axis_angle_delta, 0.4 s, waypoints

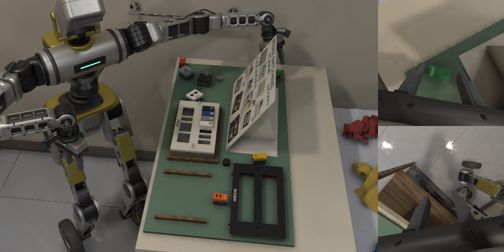R 319 -180 131, 0 0 -100, -94 -34 0, 40. L 209 803 87, 45 8 -89, 16 -99 -1, 60. Base. Camera 1451 -486 1311, -62 41 -67, 55 84 1

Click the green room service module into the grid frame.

right position: 0.0 0.0 0.0
left position: 0.0 0.0 -3.3; rotation: -0.87 -0.42 0.27 0.1
base: 0.0 0.0 0.0
